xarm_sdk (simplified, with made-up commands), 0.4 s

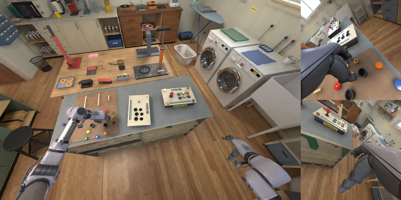R 399 -420 194, 0 0 -100, 100 0 0, 96, tips 15 -12 123, 26 105 124, 5 106 125, -16 106 122, -40 102 103. L 438 432 89, 0 0 -100, -47 88 0, 41, tips 15 -19 124, 23 -75 125, 5 -75 125, -11 -40 66, -27 -37 59. Base. Head 11 57. Camera 228 14 855, 53 11 -84, 20 -98 0
right.set_servo_cartesian([398.7, -420.4, 193.6, -180.0, -0.1, 90.0])
right.set_gripper_position(850)
right.move_thumb(15.0, -12.1, 123.1)
right.move_index(25.9, 105.4, 124.4)
right.move_middle(5.0, 106.3, 125.3)
right.move_ring(-16.1, 106.2, 121.7)
right.move_little(-39.7, 102.0, 103.2)
left.set_servo_cartesian([438.5, 432.0, 89.3, 179.8, 0.0, -151.9])
left.set_gripper_position(363)
left.move_thumb(14.8, -19.0, 124.4)
left.move_index(23.0, -75.0, 125.5)
left.move_middle(5.0, -74.8, 125.4)
left.move_ring(-11.3, -40.2, 65.9)
left.move_little(-27.0, -37.5, 59.1)
base.move(0.0, 0.0, 0.0)
head.move(11.4, 57.3)

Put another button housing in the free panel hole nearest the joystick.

right.set_servo_cartesian([398.4, -420.5, 193.7, -180.0, 0.0, 90.0])
left.set_servo_cartesian([408.6, 520.1, 85.1, 179.9, 0.1, -154.9])
left.set_gripper_position(361)
left.move_thumb(14.7, -18.8, 124.4)
left.move_index(22.9, -74.7, 125.5)
left.move_middle(5.0, -75.0, 125.4)
left.move_ring(-11.4, -40.3, 65.8)
left.move_little(-27.1, -37.5, 59.2)
base.move(0.2, 0.1, 0.0)
head.move(11.3, 57.3)
